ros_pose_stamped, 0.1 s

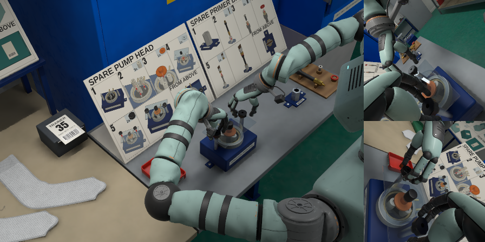R 475 -69 131, -1 -1 -100, 77 63 -1, 35, tips 13 15 104, 21 63 105, 4 63 105. L 478 53 132, 1 1 -100, 0 100 1, 34, tips 14 -15 104, 21 -62 105, 4 -63 106. Base. Camera -151 780 1160, 51 -48 -71, -70 -71 -3
right_pose: {position: {x: 0.4753, y: -0.0688, z: 0.1309}, orientation: {x: -0.428, y: -0.904, z: 0.005, w: 0.003}}
right_gripper: {position: 0.0349}
right_thumb: {thumb_x: 0.0130, thumb_y: 0.0154, thumb_z: 0.1039}
right_index: {index_x: 0.0210, index_y: 0.0628, index_z: 0.1052}
right_middle: {middle_x: 0.0045, middle_y: 0.0629, middle_z: 0.1052}
left_pose: {position: {x: 0.4782, y: 0.0526, z: 0.1324}, orientation: {x: -0.002, y: 1.000, z: 0.006, w: 0.003}}
left_gripper: {position: 0.0345}
left_thumb: {thumb_x: 0.0135, thumb_y: -0.0155, thumb_z: 0.1043}
left_index: {index_x: 0.0206, index_y: -0.0624, index_z: 0.1052}
left_middle: {middle_x: 0.0040, middle_y: -0.0627, middle_z: 0.1056}
base: {forward: 0.0000, left: 0.0000, turn_left: 0.000}

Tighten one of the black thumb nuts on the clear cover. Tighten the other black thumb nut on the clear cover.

right_pose: {position: {x: 0.4763, y: -0.0687, z: 0.1315}, orientation: {x: -0.210, y: -0.978, z: 0.000, w: 0.003}}
right_gripper: {position: 0.0337}
right_thumb: {thumb_x: 0.0131, thumb_y: 0.0164, thumb_z: 0.1049}
right_index: {index_x: 0.0197, index_y: 0.0627, index_z: 0.1050}
right_middle: {middle_x: 0.0052, middle_y: 0.0623, middle_z: 0.1053}
left_pose: {position: {x: 0.4778, y: 0.0531, z: 0.1320}, orientation: {x: -0.227, y: 0.974, z: 0.003, w: 0.003}}
left_gripper: {position: 0.0335}
left_thumb: {thumb_x: 0.0130, thumb_y: -0.0156, thumb_z: 0.1041}
left_index: {index_x: 0.0203, index_y: -0.0630, index_z: 0.1052}
left_middle: {middle_x: 0.0050, middle_y: -0.0621, middle_z: 0.1056}
base: {forward: 0.0000, left: 0.0001, turn_left: 0.000}
